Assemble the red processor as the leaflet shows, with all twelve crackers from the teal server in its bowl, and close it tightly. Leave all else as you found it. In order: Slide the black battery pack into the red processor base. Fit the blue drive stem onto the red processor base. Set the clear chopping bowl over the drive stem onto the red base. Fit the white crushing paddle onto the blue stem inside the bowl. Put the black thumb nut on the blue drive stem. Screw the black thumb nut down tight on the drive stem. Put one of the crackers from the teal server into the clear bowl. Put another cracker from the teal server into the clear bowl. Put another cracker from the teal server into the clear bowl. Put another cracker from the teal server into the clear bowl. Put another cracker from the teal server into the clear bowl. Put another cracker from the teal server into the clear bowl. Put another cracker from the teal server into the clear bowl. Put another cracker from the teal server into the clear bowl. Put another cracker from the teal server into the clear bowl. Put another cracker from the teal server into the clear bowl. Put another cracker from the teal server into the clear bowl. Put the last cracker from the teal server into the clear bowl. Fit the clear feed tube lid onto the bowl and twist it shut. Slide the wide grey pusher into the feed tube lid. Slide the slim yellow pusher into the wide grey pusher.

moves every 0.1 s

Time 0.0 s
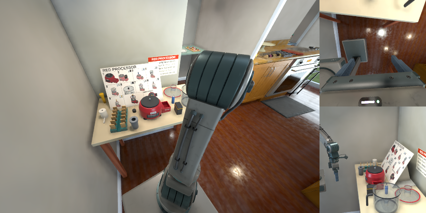C540 R573614364500600499588500547110e525523298

hold
B504500500
B515500500
B530500500
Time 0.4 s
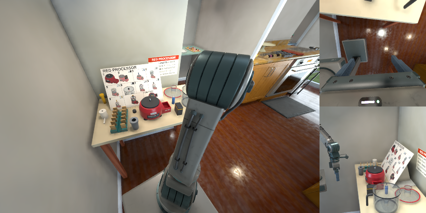C540 R573614364500600500588500547110e525523298

B545500500
B556500500
B562500500
B564500500
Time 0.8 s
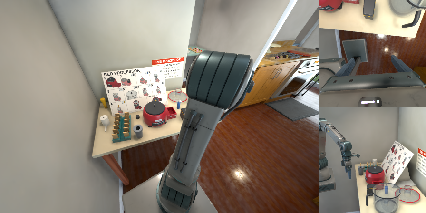C540 R573614364500600499588500547110e527523295

B561500500
B554500500
B542500500
B528500500
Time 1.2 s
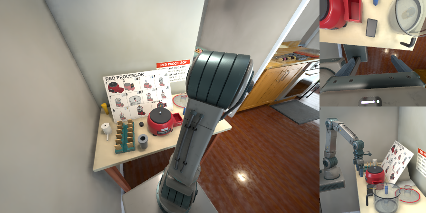C541 R573614364500600499588500547110e526523296

B513500500
hold
hold
hold
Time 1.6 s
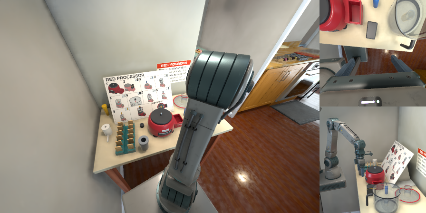C540 R573614364500600499588500547110e525523298

hold
hold
hold
R499501503500495500481
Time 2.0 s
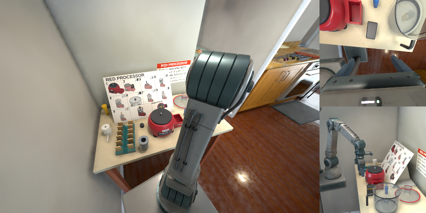C540 R573614364500600499588500547109e525523298

R497504506500490500500
R496509508500485500500
R495513509500483500500
R495515510500481500500
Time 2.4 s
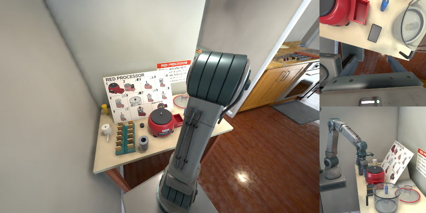C540 R572618367500600499576501565091e526523301

R495516510500481500500
R495516510501481500500
R495516509501481500500
R495516510500481500500
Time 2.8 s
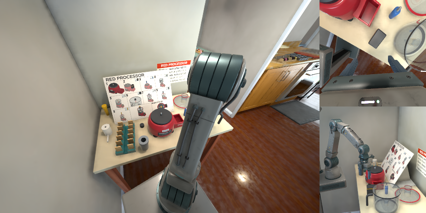C540 R570624371500600500555500583091e527525305

R495516510500480499500
R495516510500480499500
R495516509500481500500
R495516509500481500500
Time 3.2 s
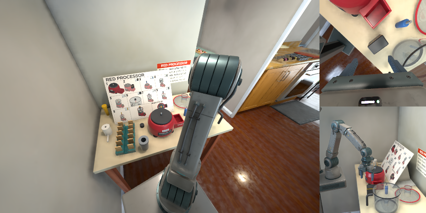C540 R568631376500600499530500595091e529527310

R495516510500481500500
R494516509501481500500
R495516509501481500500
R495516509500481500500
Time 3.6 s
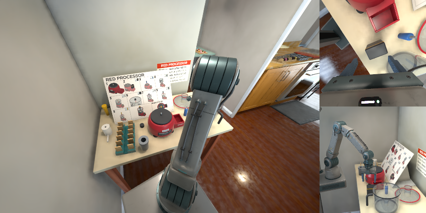C540 R565638379500600500503500600091e531529314

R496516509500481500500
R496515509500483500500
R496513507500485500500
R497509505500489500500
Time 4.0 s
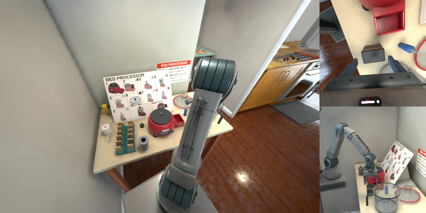C540 R564644383500600500480500598091e534531318

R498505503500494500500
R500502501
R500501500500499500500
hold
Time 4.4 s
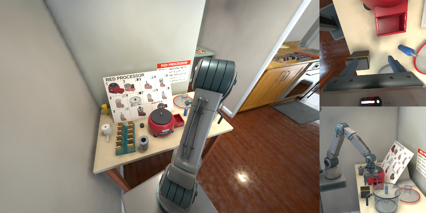C540 R564645383500600500476500597091e535532320

hold
hold
R504497494
R510494487501499500500
R517495477
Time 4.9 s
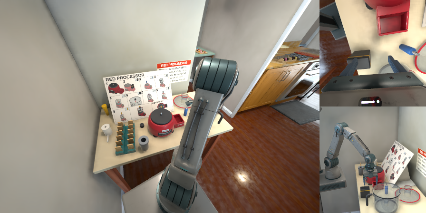C541 R565644381500600500476500597091e535531317

R520499473500499500500
R518503477
R512505485500499500500
R505504493
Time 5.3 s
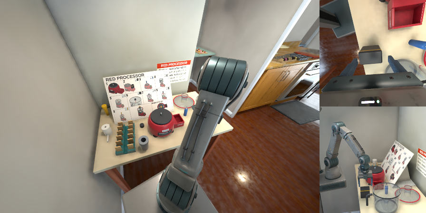C540 R572644372500600500474500597091e537529313

R502502498
hold
hold
hold
hold
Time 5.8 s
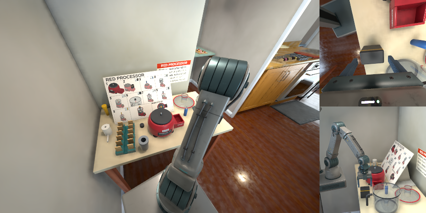C540 R572645371500600500474500597091e537530313

R500509499
R500518498
R500523498499501500500
R500520499
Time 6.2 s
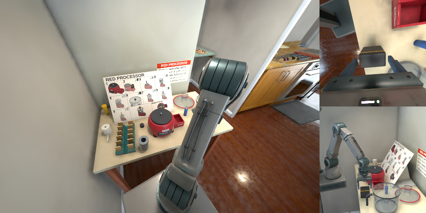C540 R572650370500600500475500597091e539531316

R500515500
R500510500
R500506500
R500503500
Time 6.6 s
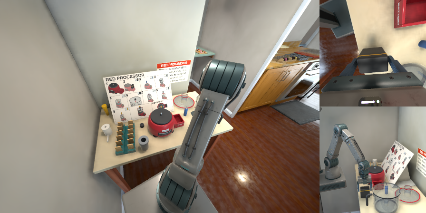C540 R572655370500600500475500597091e540533319

R500501500
hold
R500500500500500500460
R500500500500500500460
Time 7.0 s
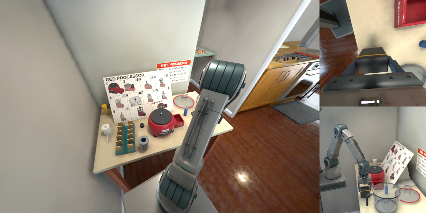C540 R572656370500600500475500597077e540533319

R500500500500500500460
R500500500500500500490
R500500500500500500490
R500500500500500500490
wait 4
R496491502
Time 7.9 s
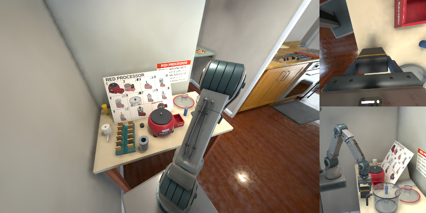C540 R572656370500600500475500597078e540533319

R491481505500499500500
R482469512
R474462516500498500500
R466461521
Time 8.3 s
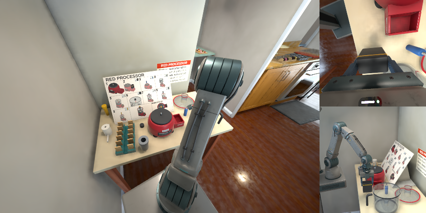C541 R564643376500600499473501596078e535530315

R462466524
R457476527500498500500
R455485529
R455498528500498500500
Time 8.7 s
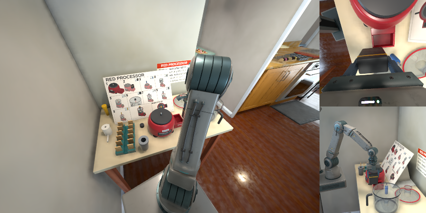C540 R547635387501600499471501596078e528528315

R459507525
R470511519
R482510512
R492505505
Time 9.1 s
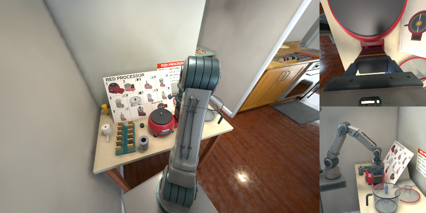C541 R537639394501600499471501596078e525531321

R497501501501499500500
hold
hold
hold
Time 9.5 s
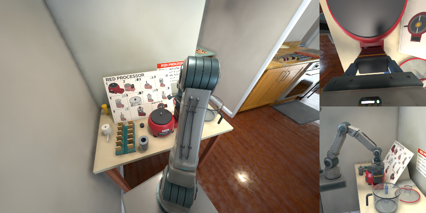C540 R536639394501600500470500595078e525531322

R501507500
R501514499
R501518499
R501515500
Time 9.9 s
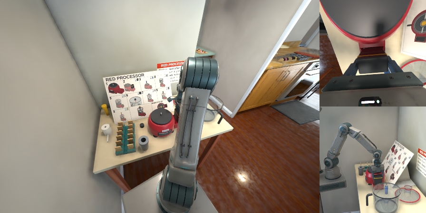C541 R537645394501600500470500595078e526533324

R500511500
R501508500
R501510500
R501512500
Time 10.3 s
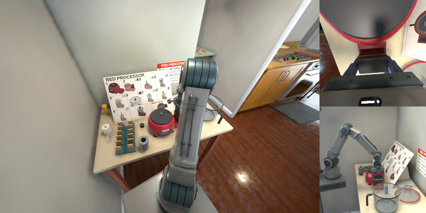C540 R537648394500600500470500595078e526534327

R501513500
R501516500
R501513500
R501510500
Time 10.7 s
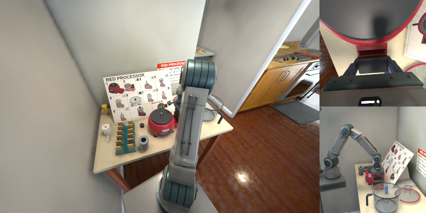C540 R537652395500600500470500595078e527536329

R501509500
R501511500500501500500
hold
hold
hold
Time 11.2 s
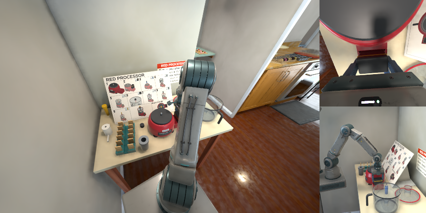C540 R537652395501600500470500595078e527536330

R501506500
R501502499
R501500499
R501498500
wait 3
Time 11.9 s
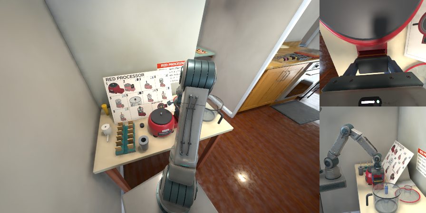C540 R536652394500600500470500595078e527535328

R501499500500500500510
R501499500500500500508
hold
hold
hold
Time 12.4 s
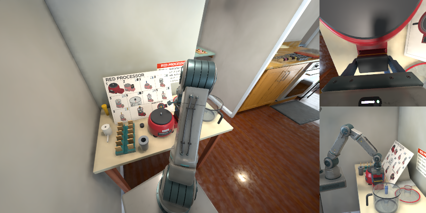C540 R537652394501600500470500595086e527535328

hold
R499488499
R500475500500501500500
R502469502500503500500
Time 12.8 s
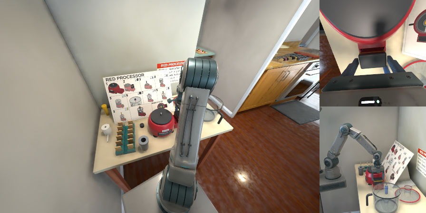C540 R537645394501600500471500596086e526534326

R505473506500506500500
R515481518500509500500
R524488528500512501500
R532494536500513501500
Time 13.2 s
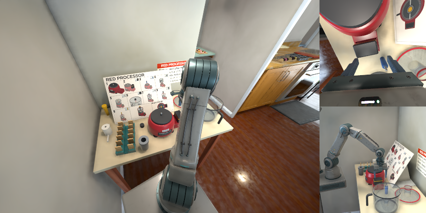C540 R544638402500600500484500599086e527534327

R533497538500513500460
R529501533500512500460
R522505525500511500460
R513510514501508500488
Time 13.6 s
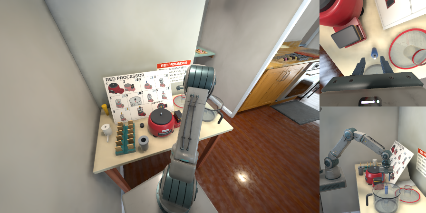C541 R555639414500600499501501600041e532543337

R505513506501505500500
R501510501
hold
hold
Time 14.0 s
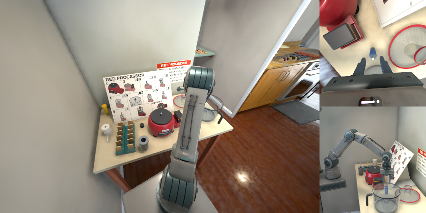C540 R555642415500600500504500600041e533545339

hold
hold
R500510500500500499500
R501520500
R501525500
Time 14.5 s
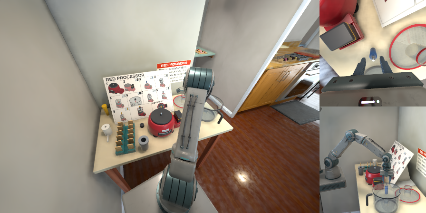C540 R555646415500600500504500600041e533546340

R501523501
R500522500
R500521500
R500516500
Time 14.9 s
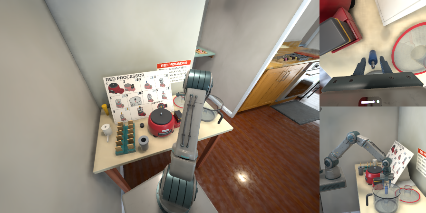C540 R556655415500600500504500600041e535550344

R500511499
R500506500
R500503500
hold
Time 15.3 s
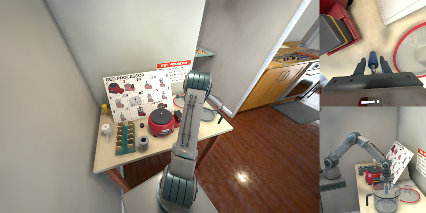C540 R556659415500600500504500600041e535551345

R500500500499500500460
R500500500499500500460
R500500500500500500460
R500500500500500500490
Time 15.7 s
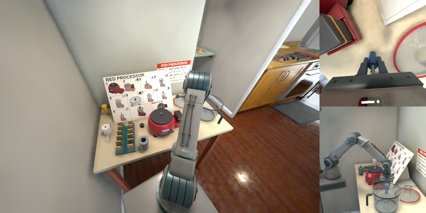C540 R556659415500600499503501600026e535551345

R500500500500500500490
R500500500500500500490
hold
hold
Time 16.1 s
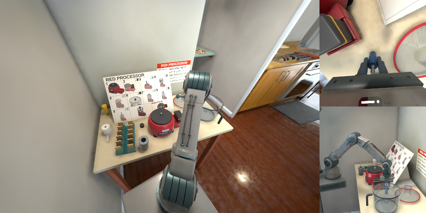C540 R556659415500600500504500600026e535551345

hold
hold
R497488498
R493474496
R488459493
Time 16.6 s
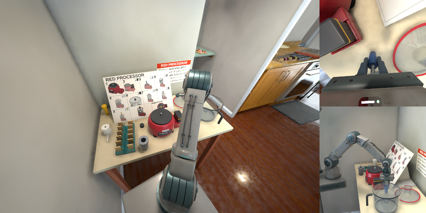C541 R555654414500600500504500600026e534548342

R484452490
R481449488
R478450486
R475451485
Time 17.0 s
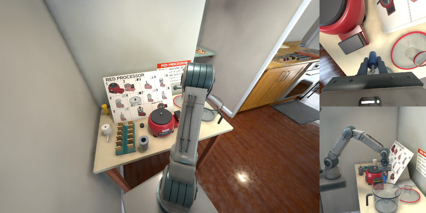C540 R547634410501600500504500600026e528538332

R473453483
R469458481
R464464478
R459473475
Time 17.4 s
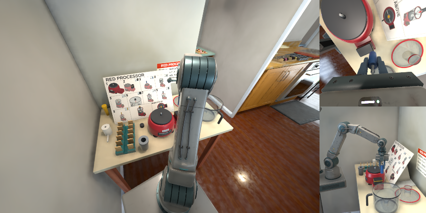C540 R535617403501600500504500600026e522530320

R455483473
R453492471
R453499471
R455506473
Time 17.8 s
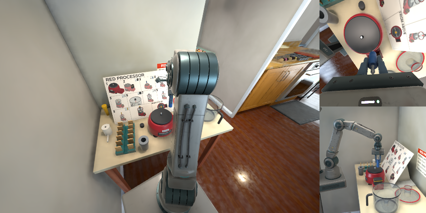C540 R516612392501600500504500600026e516525308

R459511475
R469511481
R480509488
R490505495
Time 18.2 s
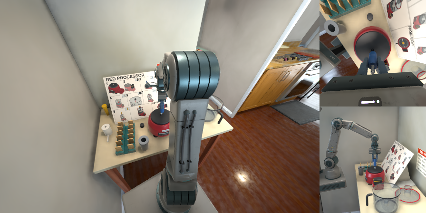C540 R503616384501600500504500600026e513523303

hold
hold
hold
hold
R501505501
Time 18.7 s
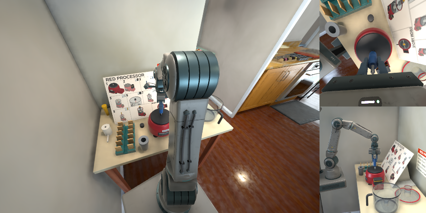C540 R502617383501600500504500600026e513523303

R501511502
R501514502
R501512501
R500509499
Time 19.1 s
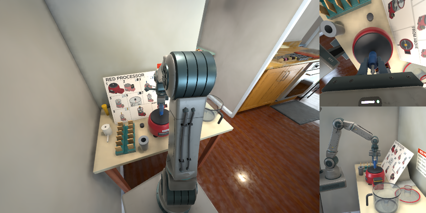C540 R502622384501600500504500600026e513524306

R500507500
R500508500
R500510500
R500510500
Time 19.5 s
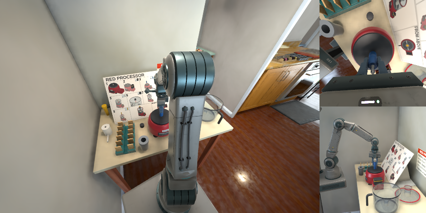C540 R502625384501600500504500600026e513524307

R500509500
R501510500
R501512500
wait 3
R500507500
